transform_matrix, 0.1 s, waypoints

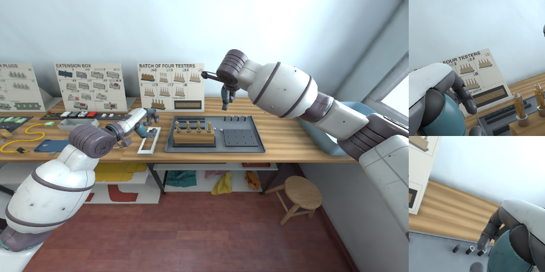R 824 -114 164, 1 1 -100, 92 -39 1, 11, tips 24 36 133, 26 81 136, 8 54 93. L 702 218 134, 45 -39 -80, -85 7 -51, 10, tips 24 -36 133, 26 -80 135, 9 -54 92. Base. Head 0 45. Camera 231 -1 544, 71 0 -71, 0 -100 0
right matrix: 0.386 0.922 0.011 0.824 0.922 -0.386 0.011 -0.114 0.014 0.005 -1.000 0.164; gripper: 0.011; thumb: 0.024 0.036 0.133; index: 0.026 0.081 0.136; middle: 0.008 0.054 0.093
left matrix: -0.260 -0.854 0.450 0.702 -0.916 0.071 -0.395 0.218 0.305 -0.515 -0.801 0.134; gripper: 0.010; thumb: 0.024 -0.036 0.133; index: 0.026 -0.080 0.135; middle: 0.009 -0.054 0.092
base: 0.000 0.000 0.000
head: 0.000 0.786

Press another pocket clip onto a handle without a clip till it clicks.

right matrix: 0.711 0.704 0.011 0.867 0.704 -0.711 0.000 -0.153 0.007 0.008 -1.000 0.119; gripper: 0.012; thumb: 0.024 0.035 0.134; index: 0.025 0.081 0.135; middle: 0.008 0.054 0.092
left matrix: -0.260 -0.854 0.450 0.703 -0.916 0.070 -0.395 0.218 0.306 -0.515 -0.801 0.134; thumb: 0.024 -0.037 0.133; middle: 0.008 -0.054 0.092
head: -0.007 0.786
